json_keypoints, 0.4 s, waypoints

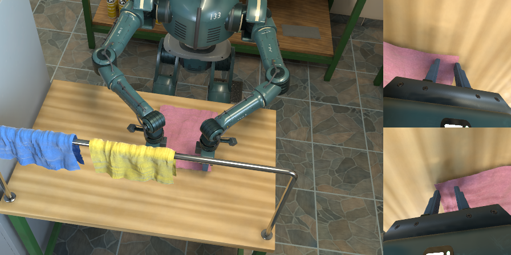R 558 -97 824, 0 0 -100, -100 0 0, 34. L 554 97 819, -1 0 -100, 100 -1 -1, 35. Base. Camera 1475 49 2210, -61 -1 -79, -11 99 7
{"right": {"points": [557.5, -97.3, 943.7, 585.0, -97.1, 823.8, 530.5, -97.1, 823.6]}, "left": {"points": [555.3, 97.0, 939.2, 581.8, 97.1, 819.0, 526.8, 97.5, 819.5]}, "base": [0.0, 0.0, 0.000]}

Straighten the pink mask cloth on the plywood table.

{"right": {"points": [556.7, -97.6, 937.5, 584.7, -97.6, 817.7, 530.2, -97.3, 817.3]}, "left": {"points": [556.2, 97.7, 933.4, 582.8, 97.2, 813.2, 527.9, 97.6, 813.6]}}
